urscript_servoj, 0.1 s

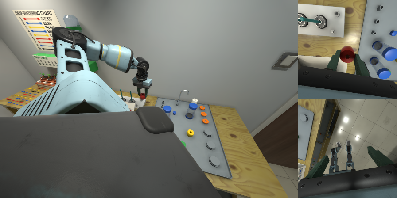R joints 106 39 -56 131 -71 115 -85, 325 -167 348, 0 0 -100, 0 -100 0, 110. L joints 45 113 -47 107 -75 66 -137, 301 598 196, 0 1 -100, 68 -73 0, 39. Torso joints 460. Base. Head 66 39. Camera 115 79 608, 31 71 -63, 91 -41 0
servoj([1.8451, 0.6833, -0.9812, 2.2785, -1.2417, 2.0134, -1.4884]) # right
rq_move(0) # right
servoj([0.7846, 1.9666, -0.8258, 1.8692, -1.3142, 1.1432, -2.3860]) # left
rq_move(164) # left
set_torso([0.460])
set_base([0.000, 0.000, 0.0000])
set_head([1.1513, 0.6862])

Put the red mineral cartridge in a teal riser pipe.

servoj([1.8428, 0.6869, -0.9802, 2.2776, -1.2445, 2.0128, -1.4937]) # right
servoj([0.7808, 1.9635, -0.8195, 1.8715, -1.3185, 1.1475, -2.3789]) # left
rq_move(177) # left
set_base([0.000, 0.001, 0.0249])
